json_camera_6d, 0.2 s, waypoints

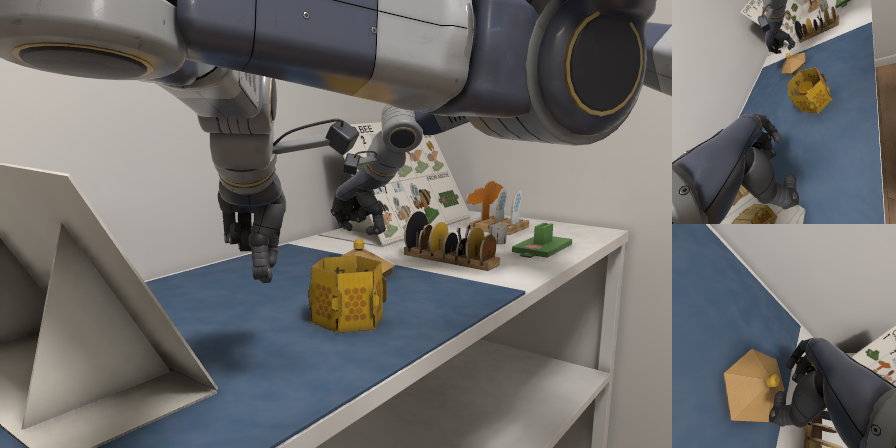R 46 19 1168, 14 93 35, -72 -15 68, 23, tips 16 20 107, 17 73 108, 6 43 75, -10 40 66, -22 39 60. L -80 60 747, 0 98 21, 2 21 -98, 34, tips 15 -13 110, 15 -81 111, 6 -44 74, -10 -40 66, -21 -39 60. Base. Camera 340, 0 -98 -21
{"right": {"position": [0.046, 0.019, 1.168], "rotation": [-0.684, 0.348, -0.641, -0.715, -0.146, 0.684], "gripper": 0.023, "thumb": [0.016, 0.020, 0.107], "index": [0.017, 0.073, 0.108], "middle": [0.006, 0.043, 0.075], "ring": [-0.010, 0.040, 0.066], "little": [-0.022, 0.039, 0.060]}, "left": {"position": [-0.080, 0.060, 0.747], "rotation": [1.000, -0.005, 0.018, 0.018, 0.207, -0.978], "gripper": 0.034, "thumb": [0.015, -0.013, 0.110], "index": [0.015, -0.081, 0.111], "middle": [0.006, -0.044, 0.074], "ring": [-0.010, -0.040, 0.066], "little": [-0.021, -0.039, 0.060]}, "base": [0.000, 0.000, 0.000]}

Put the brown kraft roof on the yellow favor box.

{"right": {"position": [0.046, 0.023, 1.169], "rotation": [-0.684, 0.348, -0.641, -0.715, -0.146, 0.684], "gripper": 0.023, "thumb": [0.016, 0.021, 0.106], "index": [0.017, 0.073, 0.108], "middle": [0.006, 0.043, 0.075], "ring": [-0.010, 0.040, 0.067], "little": [-0.021, 0.039, 0.060]}, "left": {"position": [-0.080, 0.060, 0.748], "rotation": [1.000, -0.005, 0.018, 0.018, 0.207, -0.978], "gripper": 0.035, "thumb": [0.015, -0.013, 0.111], "index": [0.015, -0.081, 0.111], "middle": [0.007, -0.044, 0.074], "ring": [-0.010, -0.040, 0.065], "little": [-0.020, -0.039, 0.059]}, "base": [0.000, 0.000, 0.000]}
